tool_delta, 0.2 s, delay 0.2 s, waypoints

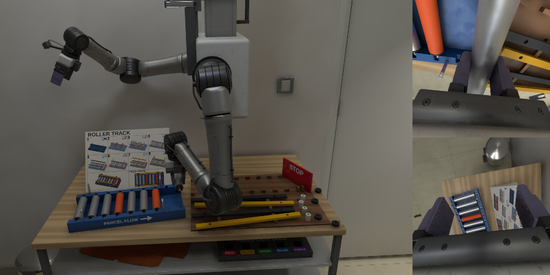R -590 270 1340, -50 87 -2, -3 0 100, 94. L -132 677 1213, 0 100 0, 99 0 16, 30. Base. Camera 810, -1 37 93, 100 3 0

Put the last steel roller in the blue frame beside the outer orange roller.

R500500501 L494467503500500504494 B500500500
